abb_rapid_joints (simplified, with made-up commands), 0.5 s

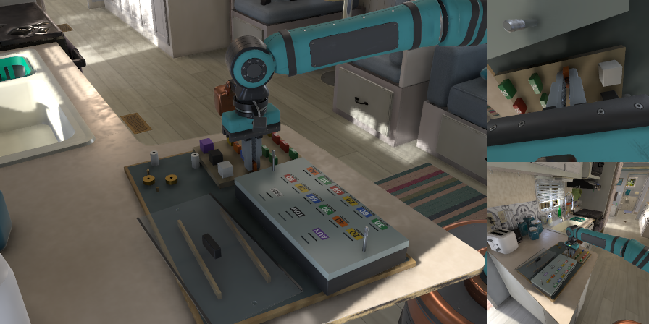R joints 37 14 84 0 82 76, 652 -439 39, -1 0 -100, 92 -39 -1, 7. Camera 1342 208 608, -61 -60 -51, -69 73 -3
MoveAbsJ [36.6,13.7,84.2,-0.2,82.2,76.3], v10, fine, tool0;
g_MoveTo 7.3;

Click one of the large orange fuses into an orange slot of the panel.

MoveAbsJ [36.1,12.9,79.4,-0.1,87.7,76.5], v100, fine, tool0;
g_MoveTo 0.0;
